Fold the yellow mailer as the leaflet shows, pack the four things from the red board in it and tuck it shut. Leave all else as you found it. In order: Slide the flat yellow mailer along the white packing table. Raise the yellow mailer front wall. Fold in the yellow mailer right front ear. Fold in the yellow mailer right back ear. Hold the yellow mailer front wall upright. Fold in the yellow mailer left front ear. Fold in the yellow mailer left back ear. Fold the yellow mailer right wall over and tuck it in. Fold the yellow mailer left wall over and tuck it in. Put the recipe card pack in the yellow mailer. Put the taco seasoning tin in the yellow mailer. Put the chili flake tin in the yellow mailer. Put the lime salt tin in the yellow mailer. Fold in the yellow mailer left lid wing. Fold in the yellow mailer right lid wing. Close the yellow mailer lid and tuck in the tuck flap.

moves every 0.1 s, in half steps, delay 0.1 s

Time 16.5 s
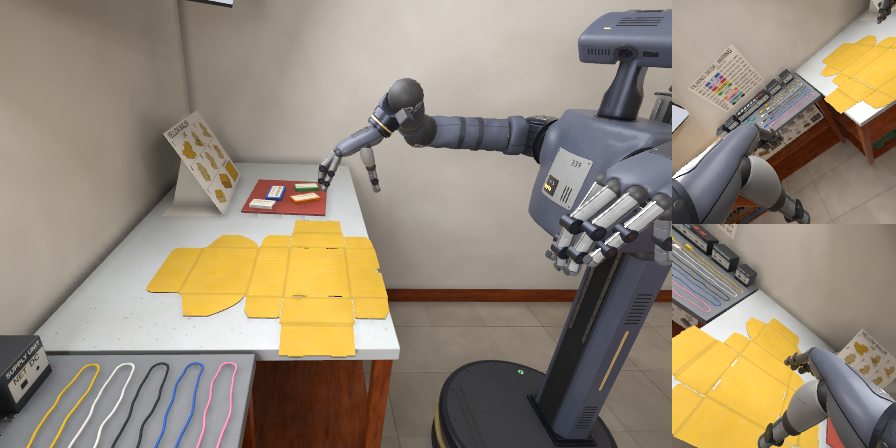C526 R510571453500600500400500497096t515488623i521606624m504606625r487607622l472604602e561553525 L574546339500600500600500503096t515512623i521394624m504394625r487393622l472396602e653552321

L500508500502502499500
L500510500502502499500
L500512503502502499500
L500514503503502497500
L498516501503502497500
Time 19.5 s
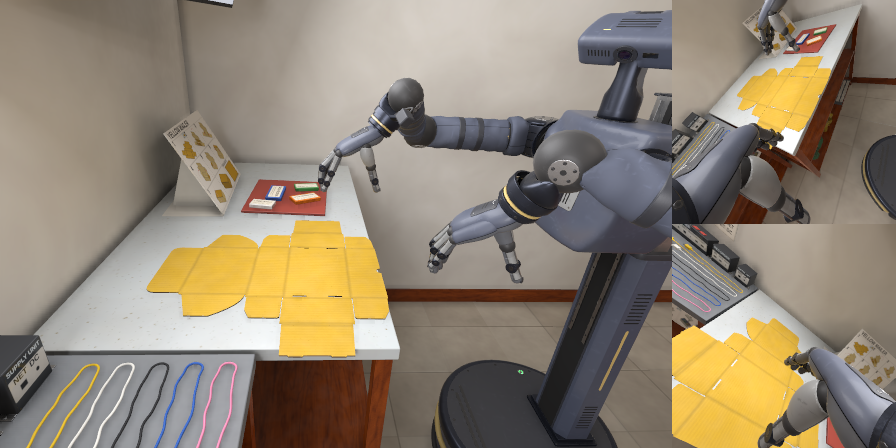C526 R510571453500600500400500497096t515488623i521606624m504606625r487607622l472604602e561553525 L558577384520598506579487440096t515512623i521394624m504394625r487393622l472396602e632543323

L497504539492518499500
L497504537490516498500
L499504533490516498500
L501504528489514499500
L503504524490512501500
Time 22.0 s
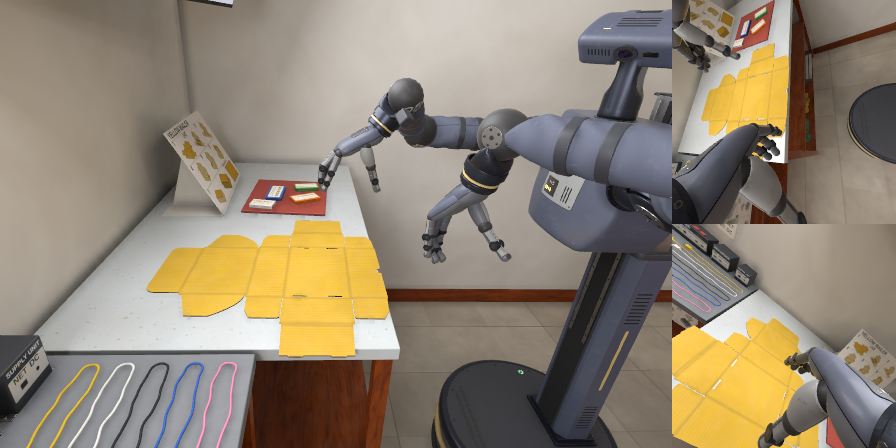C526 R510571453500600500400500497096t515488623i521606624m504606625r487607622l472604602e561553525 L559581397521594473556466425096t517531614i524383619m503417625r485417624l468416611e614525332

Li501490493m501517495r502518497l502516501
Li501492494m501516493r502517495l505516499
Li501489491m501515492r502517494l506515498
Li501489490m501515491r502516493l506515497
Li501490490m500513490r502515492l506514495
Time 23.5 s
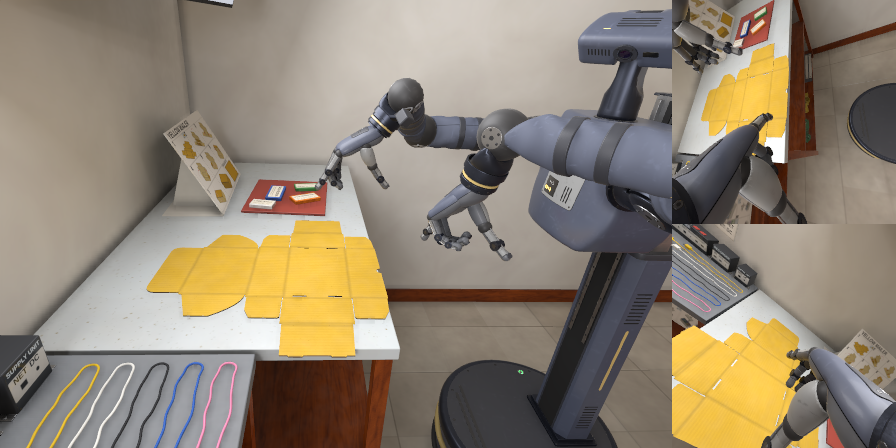C526 R510571453500600500400500497096t517469614i524619618m504567622r486566621l469569612e561553525 L559581397521594473556466425096t517532613i527357597m505471579r492477585l482471593e614525332

Ri501507495m500485491r502484493l506485497 Lm500498495r500499494l503500496
Ri501507495m500486490r502485492l506486495 Lm500497495r500499495l503500496
Ri500507495m500487490r502486491l505486494 Lm500497495r500499495l503500496
Ri500507495m501488489r502487490l505487493 Lm500497496r499498495l503500495
Ri500507495m500489488r502488489l505488492 Lm500497496r499498495l502500495
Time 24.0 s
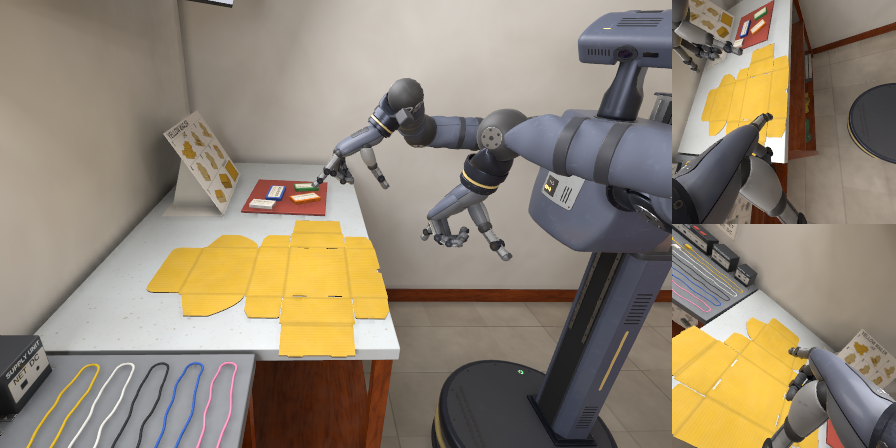C526 R510571453500600500400500497096t517469614i525627613m505541605r490539607l478543604e561553525 L559581397521594473556466425096t517532613i527357597m505466570r492475575l482473585e614525332

Ri501506495m500490488r502489488l505489491 Lm500497496r499498495l502500495
Ri501506494m500492487r502490487l504492492 Lm500496496r500498495l502500495
Ri501506494m500493487r501491487l503495494 Lm500496497r500497495l503500495
Ri501508491m500496489r501494488l503497495 Lm500497497r500497496l502500495
R498502504500498500500i501508491m500499491r500497491l503498495 L496502501m500498499r499497496l502500495
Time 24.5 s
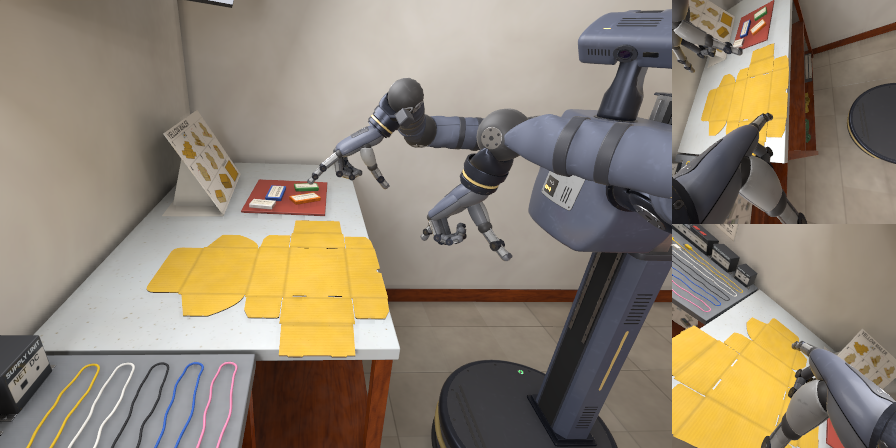C526 R510571453500600500400500497096t517469614i526637603m505528585r492524589l482529592e561553525 L559581397521594473556466425096t517532613i527357597m505460564r492471567l483473578e614525332

R486518533506488498500m500501493r500499493l503499496 L468514496498500504500r499497496l502499495e485486513
R473538566513476497500m500502495r500500494l503500496 L435530493495500507500r499497496l502499495e470472526
R464550584515472495500i500501499m500502495r500500494l503500496 L418536491494502508500r499496497l501499495e461472534
R464552587515470495500m500502495r500501494l503500496 L417538490494502508500r499496497l501499495
R467548584515470495500m500503495r499501494l502500495 L419538488494502511500r499496497l501499495
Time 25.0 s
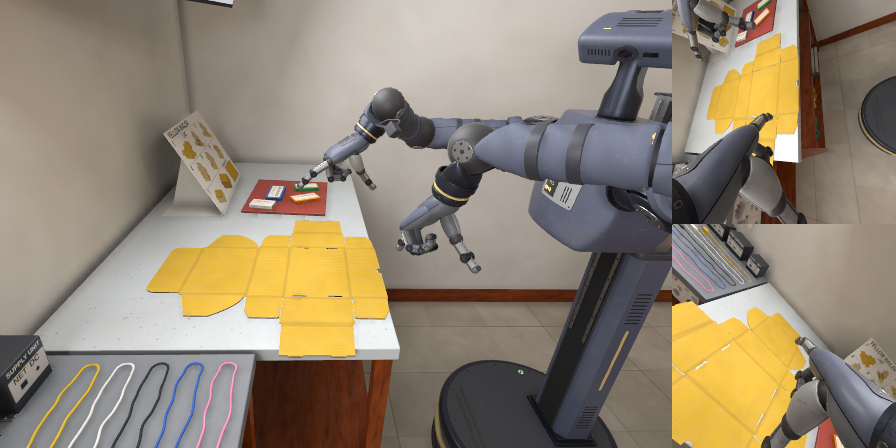C526 R504579468502600510402504479096t517469614i527643597m505530576r492524580l482527586e563556534 L544587396516594469557466425096t517532613i527357597m505460564r491466561l482472571e608521338

R467548581515470495500m500503495r499501495l502500495 L419538486494502511500l501498495
R466548580513470497500m500503496r499502495l502500495 L419538486495502510500l501498496
R466550583513470497500m500503496r500502495l503500495 L419540488495502510500l500498496
R467548587516470497500m500503496r500502496l503500495 L417540490494502511500l500498496
R468548586516470497500m500504496r500503496l502501495 L417538490494502511500l500498496
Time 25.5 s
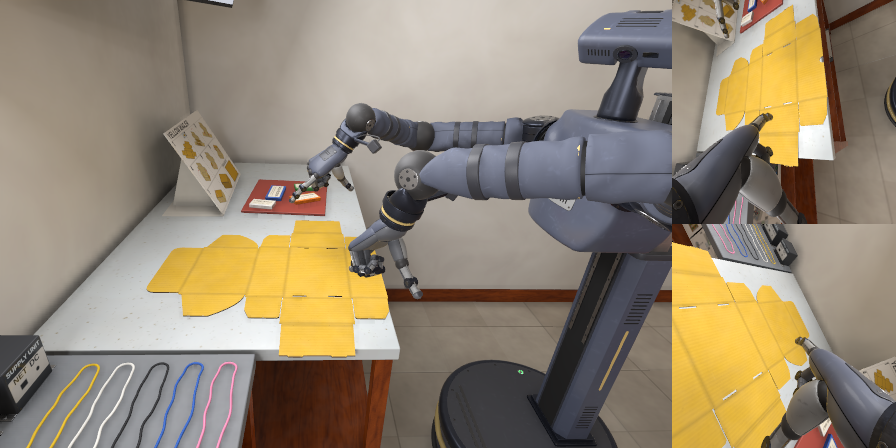C526 R495593491501597524413513453096t517469614i527643597m505535568r492527571l482527578e568562548 L521598392508593464559466426096t517532613i527357597m505460564r490462558l481470564e595523346

R469548583515470495500m500504497r499503496l502501495e514506525 L419538488495502510500l500498496
R467550581515470495500m500503497r499503496l502501495e510504518 L421538489495502510500l500497496e454506553
R466548583516470497500m500502499r499503496l502501495 L442528492495502510500l500497496e465492549
R470546581516470497500r499503496l501501495 L473508497l500497497e486494523
R482528553509482498500r499503497l501501495 L496500498l500497497
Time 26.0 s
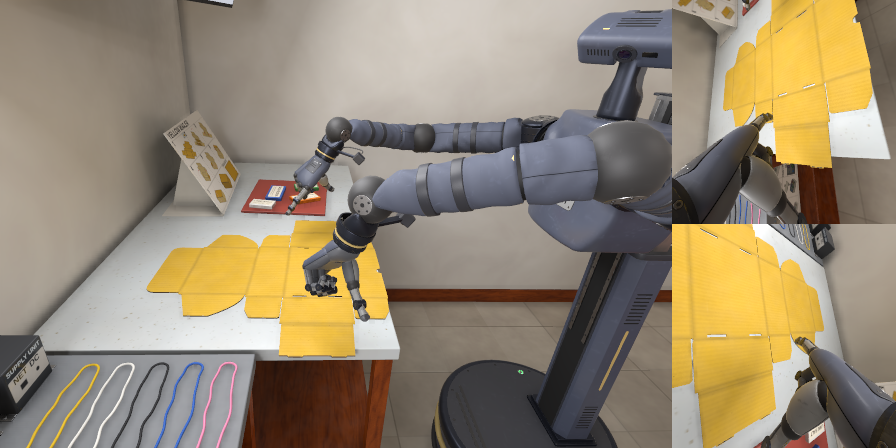C526 R485607515496593537430524433096t517469614i527643597m505540564r491532564l482528571e571564553 L502607389501591459560467427096t517532613i527357597m505460564r490462558l480466558e582526359

R495508515503494500500r499504497l501502496 Ll500497497
Rr499504497l501502496 Ll500498498
Rl501502496 L500502500
Rr500502499l500502496
Rl500502496
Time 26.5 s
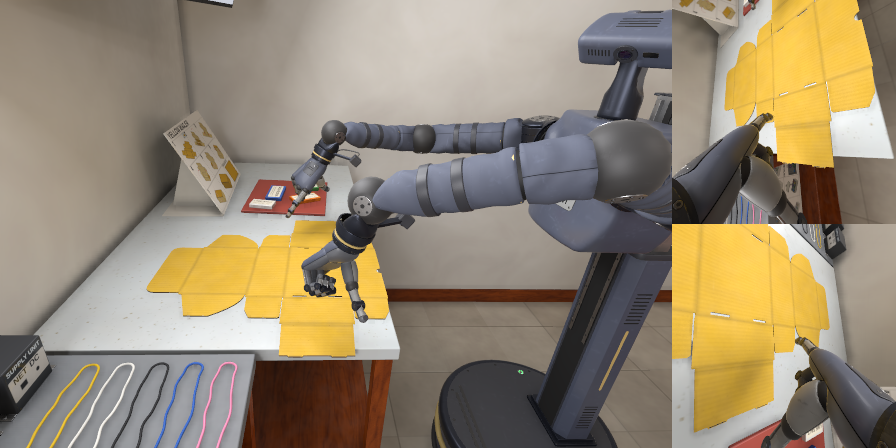C526 R484609520495592540434526430096t517469614i527643597m505541564r490537559l481530564e571565553 L502607389500591459560468427096t517532613i527357597m505460564r490462558l479462555e582526359

Rl500502496 L502498499
Rl500503496 L501494492
Rl500503496 L501488480497498500500
Rl500503497 L504482468494496502500
Rl500503497 L505474454493494504500
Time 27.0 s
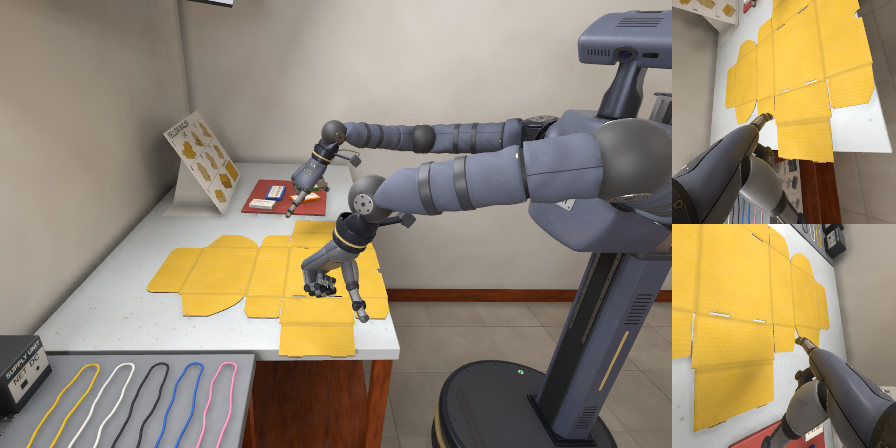C526 R484609520495592540434526430096t517469614i527643597m505541564r490538559l480534558e571565553 L502605386500591458561467428096t517532613i527357597m505460564r490462558l479462555e583526358

Rl499503497 L509464440491492502500e524472485
L515456426490490501500e530466482
Rl500501499 L519450415489490502500e537468476
L524446405489488502500e543468473
L531440399489486502500e552466471
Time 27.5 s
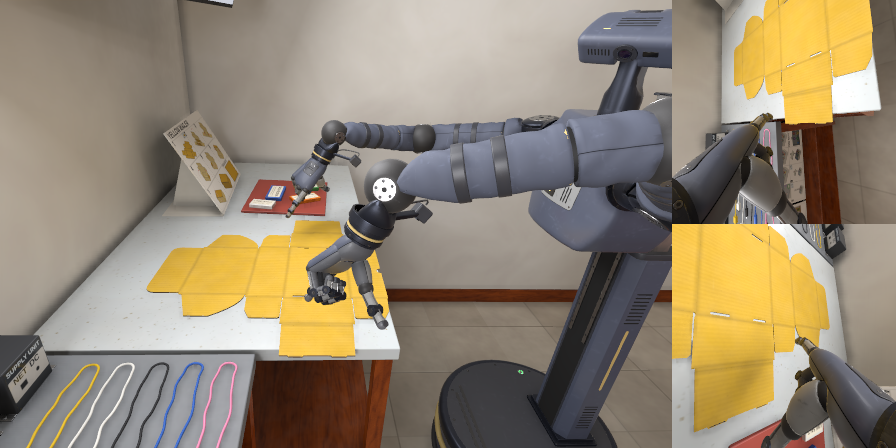C526 R484609520495592539434526430096t517469614i527643597m505541564r490538559l479538555e571565553 L506593366502587450568462437096t517532613i527357597m505460564r490462558l479462555e591519353

L539436392490484504500e559468467
L549436389491482502500e565472465
L558438389494480502500e569478464
L565440391497480503500e575484464
L570446394501480504500e578490464
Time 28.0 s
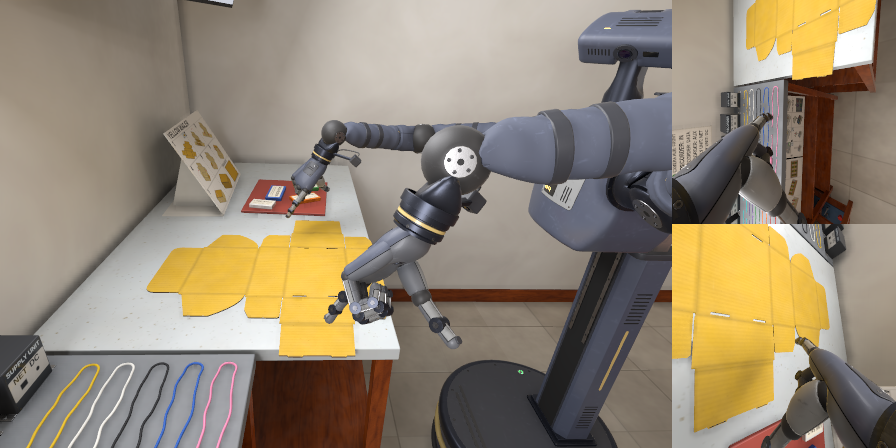C526 R484609520495592539434526430096t517469614i527643597m505541564r490538559l479538555e571565553 L519576335508583445578461452096t517532613i527357597m505460564r490462558l479462555e608511343

L577456402504480505500e579498463
L579466411505480503500e581508465
L579480421511482504500e576520466
L576492432514484504500e573528468
L572504446515488503500e566536469
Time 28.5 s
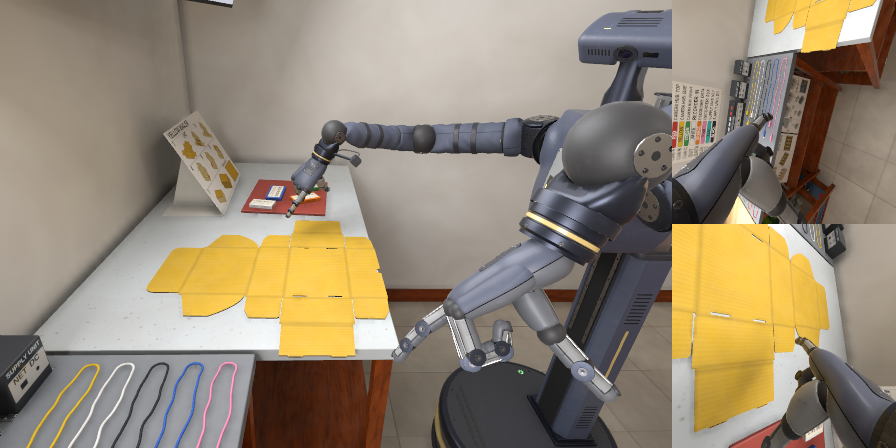C526 R484609520495592539434526430096t517469614i527643597m505541564r490538559l479538555e571565553 L543567309513588455588469465096t517532613i527357597m505460564r490462558l479462555e634514331

L565516459517492501500e560546472
L556526473518494503500e550552475
L544532486521498503500
L531536499521502503500
L520538511520504501500
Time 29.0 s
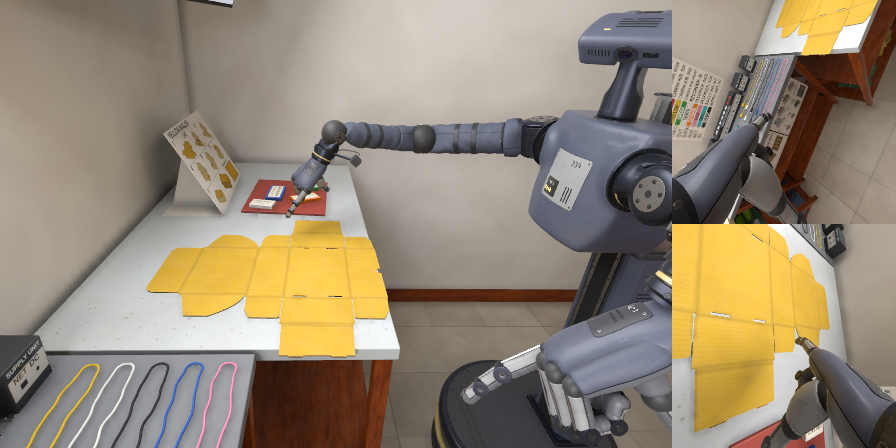C526 R484609520495592539434526430096t517469614i527643597m505541564r490538559l479538555e571565553 L556574303511595471590478463096t517532613i527357597m505460564r490462558l479462555e646526325

L511538522520508501500e509558487
L501534531518510503500e502564487
R500500500 L492530536517512504500e495558491
L487526540515514503500e489554494
L484520546515516503500e480548496
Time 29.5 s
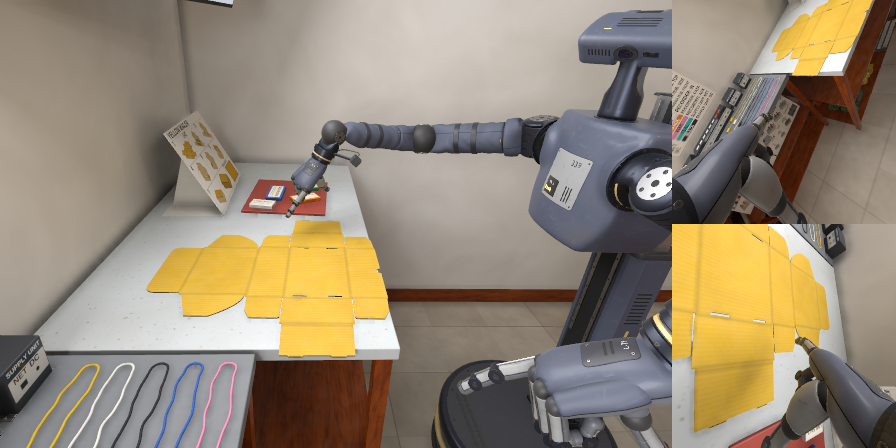C526 R484609520495592540434526430096t517469614i527643597m505541564r490538559l479538555e571565553 L556583311506599487587488452096t517532613i527357597m505460564r490462558l479462555e649542321

L480514547514516504500e477538498
L478510545511516504500e477536498
L479506542508516503500e476532500
Re500500500 L480502538505514503500e477522501
L482500534505512503500e479516500
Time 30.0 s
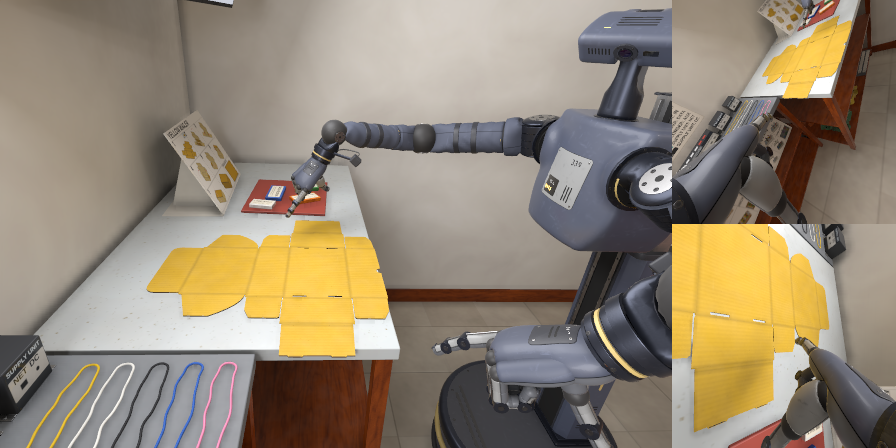C526 R484609520495592540434526430096t517469614i527643597m505541564r490538559l479538555e571564553 L551586324502600497579496438096t517532613i527357597m505460564r490462558l479462555e643553321

R500500500 L485498532504510502500e480514501
L488498523501508502500
L492498518501506502500
L494498511501504502500
L497498505501502502500
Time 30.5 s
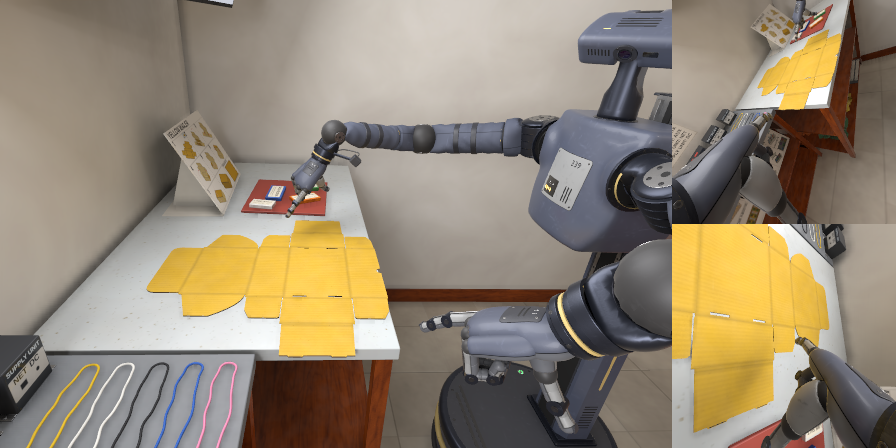C526 R484609519495592540434526430096t517469614i527643597m505541564r490538559l479538555e571565553 L547586331500600499573499432096t517532613i527357597m505460564r490462558l479462555e638557322

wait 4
L502500499
hold
hold
R500502506500498500500 L471514528494502500500
R498506510502496499500 L441528557487504500500
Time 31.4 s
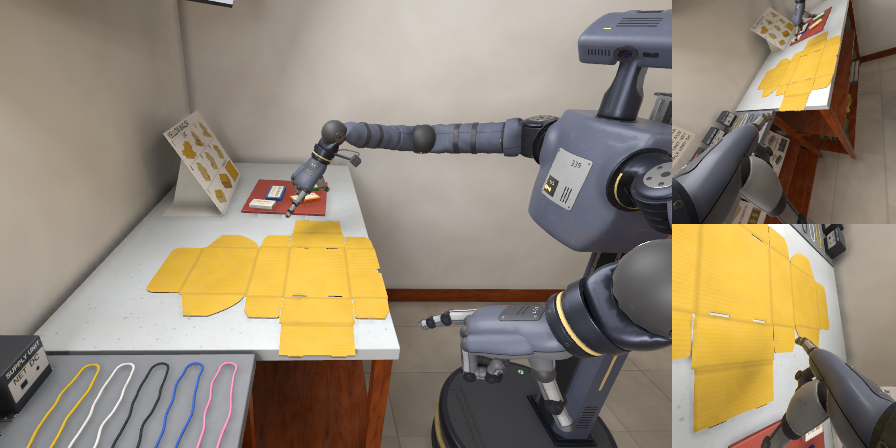C526 R484609519495592540434526430096t517469614i527643597m505541564r490538559l479538555e571565553 L547586331500600500573500432096t517532613i527357597m505460564r490462558l479462555e638557322

R493508514503496500500 L429532567484506500500
R494508511503496500500 L427530566484506500500e424534526
R496506511502496499500 L432530565484506500500
R498504510502496499500 L433530563484506503500
R497506508503496500500 L433532563484504503500
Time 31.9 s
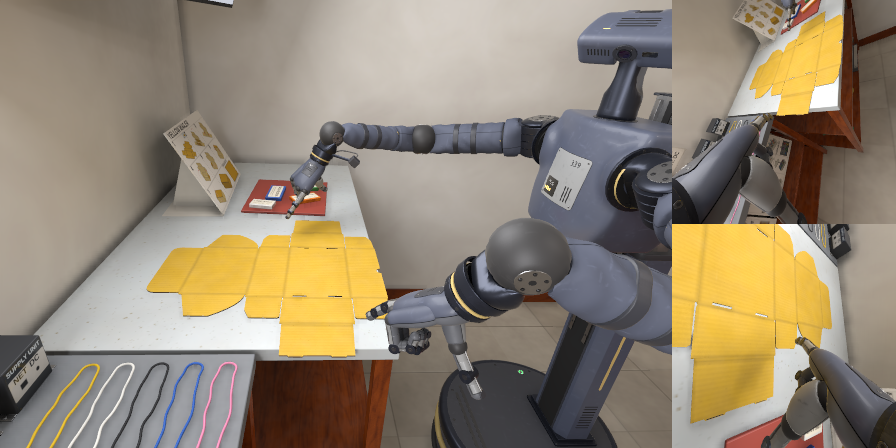C526 R482610522494591541437528428096t517469614i527643597m505541564r490538559l479538555e571565553 L529594347500599487569490429096t517532613i527357597m505460564r490462558l479462555e618567328

R496506511 L430532566486504502500
R496506514502496499500 L430532566486506502500
R496506514502496499500 L432532565486506502500
R497506508501496502500 L432532565484506503500
R497506508503496500500 L432532565483506502500
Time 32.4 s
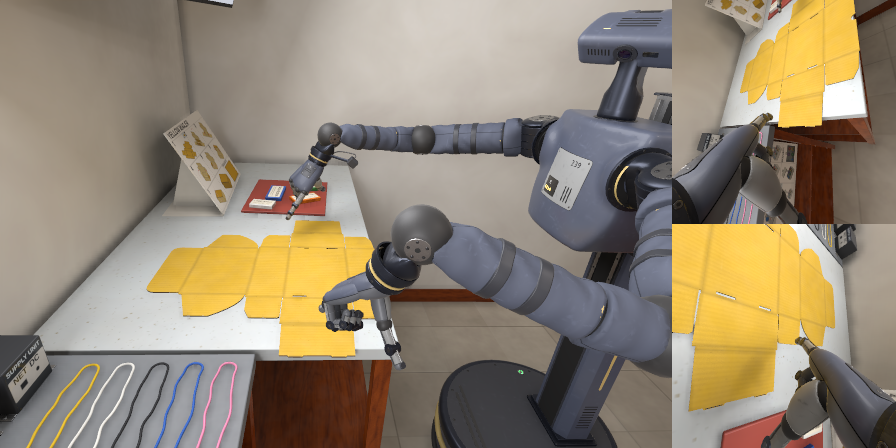C526 R481612526493590542440530426096t517469614i527643597m505541564r490538559l479538555e571565553 L509603365498596473566481427096t517532613i527357597m505460564r490462558l479462555e598573341

R498506513502496499500 L433532563484504500500
R496506511502496499500 L433532563486504502500
R496506511503496500500 L433532563484506503500
R498504510 L436530558486506502500
R498502507500498500500 L460518537491504502500
